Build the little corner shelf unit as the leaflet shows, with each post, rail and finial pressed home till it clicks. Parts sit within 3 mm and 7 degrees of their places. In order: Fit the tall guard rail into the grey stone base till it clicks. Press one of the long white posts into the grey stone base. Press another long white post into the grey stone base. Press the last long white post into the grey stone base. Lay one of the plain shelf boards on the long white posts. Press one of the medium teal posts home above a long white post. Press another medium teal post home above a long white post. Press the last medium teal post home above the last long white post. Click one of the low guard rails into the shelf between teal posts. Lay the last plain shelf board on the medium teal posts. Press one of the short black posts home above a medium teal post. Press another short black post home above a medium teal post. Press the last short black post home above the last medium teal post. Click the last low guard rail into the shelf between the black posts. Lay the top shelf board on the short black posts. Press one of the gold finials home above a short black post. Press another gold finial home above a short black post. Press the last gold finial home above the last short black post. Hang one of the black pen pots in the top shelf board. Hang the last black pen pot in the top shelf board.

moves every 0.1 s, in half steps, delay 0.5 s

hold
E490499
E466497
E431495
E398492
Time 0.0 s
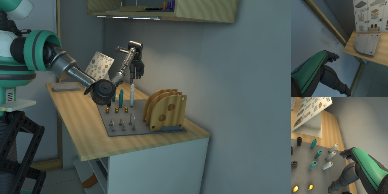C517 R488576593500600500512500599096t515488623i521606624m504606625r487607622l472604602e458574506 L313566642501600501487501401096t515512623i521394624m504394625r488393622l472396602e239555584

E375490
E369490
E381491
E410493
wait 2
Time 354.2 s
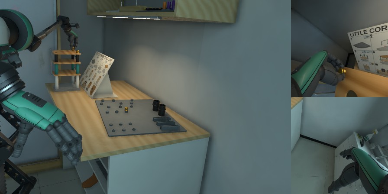C517 R453566360500600500600500510096t515488623i521606624m504606625r487607622l472604602e359559371 L366553709493600503470501405013t515469625i524441626m506442625r490457556l478458551e332537613

hold
Lt504465483i496517493m498518491
hold
hold
hold
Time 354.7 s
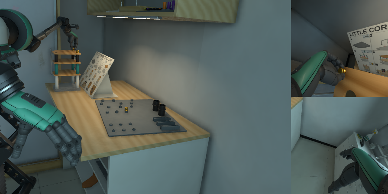C517 R453566360500600500600500510096t515488623i521606624m504606625r487607622l472604602e359559371 L366555709494600504470502405011t515467624i525441625m507441625r490457556l478459551e331538613

L499518501
L499508501
L499500501
L500494500
L501492499
hold
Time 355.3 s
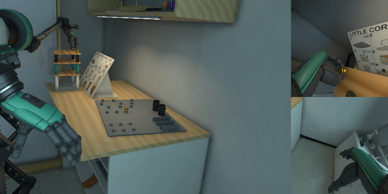C517 R453566360500600500600500510096t515488623i521606624m504606625r487607622l472604602e359559371 L366555709494600504470502405012t516468624i525442625m510441625r490457556l478458551e331538613

hold
L501496499t501481494i497508497m497510496
L501498499t500500499i500501500m500501500
Lt500501500i500499500m501499500
Lt500501500i501498500m501498500
Lt500501500i500498500m500498500
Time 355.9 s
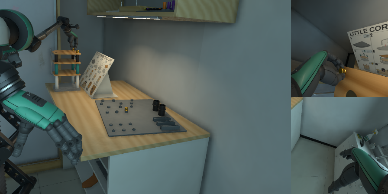C517 R453566360500600499600500510096t515488623i521606624m504606625r487607622l472604602e359559371 L365554709493600503470501405012t516468624i525441625m509441625r490457556l478458551e332538613

Lt500502500i500497500m500498500
Lt500507500i499492500m500491499r500502503l500502503
Lt500508500i499489500m499488499r500503504l500501503
Lm498491499r500502507l501502506
Li499496500m497497500l500501504
Lr500500504l500500503
L501488499l500500502
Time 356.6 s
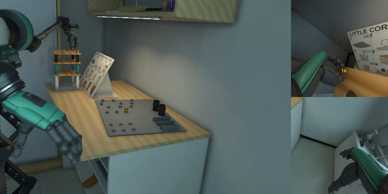C517 R453566360500600500600500510096t515488623i521606624m504606625r487607622l472604602e359559371 L366554709494600503470501405020t515472624i525438625m510437626r490457556l478458551e332537613

L502466496r500500502
L518452478500506500500r500500502
L542458448500512500500t500499500l501500501
L564470424500516500500
L573478413499518499500e490524492
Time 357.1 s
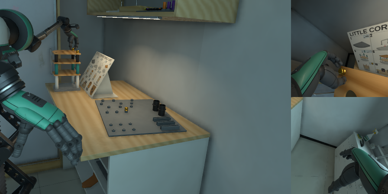C517 R453566360500600500600500510096t515488623i521606624m504606625r487607622l472604602e359559371 L366554709493600503470501405037t515479624i524428625m507427625r490460564l478460557e332537613

L576484411497520500500l500501501e490518492
L577494409497522500500
L577506409496522498500
L576518411496520498500
L574530412496520498500
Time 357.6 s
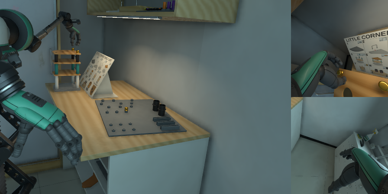C517 R453566360500600500600500510096t515488623i521606624m504606625r487607622l472604602e359559371 L375545698494600504463502407036t515479624i524428625m507427625r490460566l479460559e331540612

L571540415497520497500
L571546417497518497500e493522490
L571550417499518499500
L571552417497518500500
L570552416496520498500
